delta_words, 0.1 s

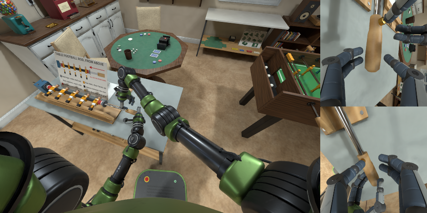R -214 637 458, 3 100 5, 55 -6 83, 28, tips 0 -27 147, 12 18 146, -12 18 146. L -157 672 409, -24 60 76, 22 -73 65, 43, tips 0 31 145, 12 -30 146, -12 -30 146. Base. Camera 1543, 0 82 57, 100 0 0

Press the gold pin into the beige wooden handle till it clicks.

R left 1 down 16 near 3 tipaway 1 tipright 1 open 11t500490503i500501500m500500500 L left 1 down 1 away 1 tipaway 0 open 1t500500500i500500500m500500500 B500500500
